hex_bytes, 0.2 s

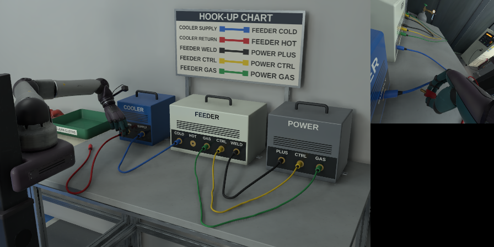R -290 634 1821, 17 98 9, 48 0 -88, 14, tips 15 32 124, 23 60 125, 6 61 125, -10 43 56, -22 42 51. Base. Camera 1547, -1 31 95, 100 2 0

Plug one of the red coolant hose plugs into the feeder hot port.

800800800800800800FEE8008008008067F1801800800800800800800800800800800800800
